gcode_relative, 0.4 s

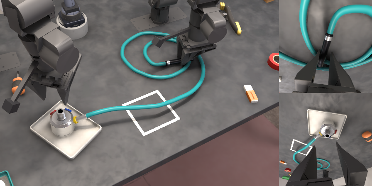R 375 -172 143, -8 22 -97, -69 -71 -10, 53. L 281 255 17, 0 9 -100, -98 21 2, 28. Camera 913 -264 800, -55 33 -77, 45 89 6

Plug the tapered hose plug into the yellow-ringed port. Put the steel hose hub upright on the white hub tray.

T2 G91 G1 X-1.3 Y0.0 Z4.6 A0.1 B0.5 C0.0 S28.6
